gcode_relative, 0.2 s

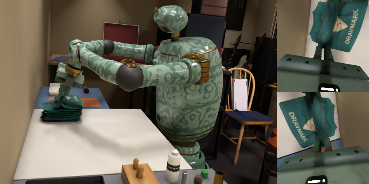R 637 -37 112, 29 21 -93, 95 5 31, 11. L 634 80 113, 31 -16 -94, -95 -4 -31, 9. Base. Camera 596 1248 443, -24 -94 -24, -97 22 9

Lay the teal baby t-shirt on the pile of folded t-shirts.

T1 G91 G1 X-1.3 Y1.6 Z-1.4 A-0.4 B0.4 C-0.5 S8.2
T2 G91 G1 X2.1 Y1.2 Z-1.3 A0.1 B-0.3 C-0.3 S6.9
